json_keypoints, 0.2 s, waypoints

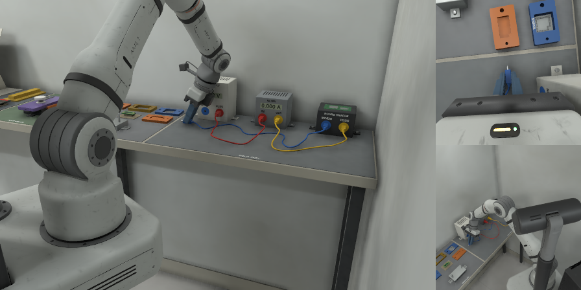R 557 311 20, -19 38 -90, 90 44 -1, 12. Base. Camera -165 -600 399, 63 67 -38, 73 -68 1
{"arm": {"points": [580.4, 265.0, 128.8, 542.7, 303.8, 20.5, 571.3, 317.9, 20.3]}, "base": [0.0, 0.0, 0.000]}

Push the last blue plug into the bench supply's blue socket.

{"arm": {"points": [571.5, 261.0, 157.6, 544.4, 306.0, 49.2, 563.4, 312.6, 49.1]}, "base": [0.1, 0.0, 0.000]}
